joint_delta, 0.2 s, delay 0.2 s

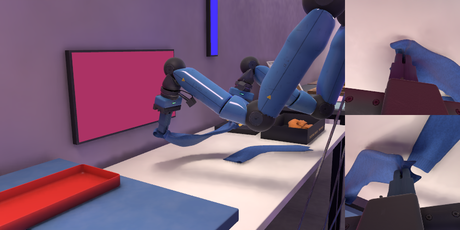R joints -32 10 118 10 -109 95, 434 49 141, 17 31 -94, -83 -47 -31, 2. L joints 10 21 102 4 -108 -12, 585 294 141, 28 -1 -96, -6 -100 0, 3. Torso joints 642. Base. Camera -141 1178 403, 60 -78 -18, -79 -61 -3

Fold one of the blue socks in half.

R500499501500501500501 L499500502499499501499 B500500500
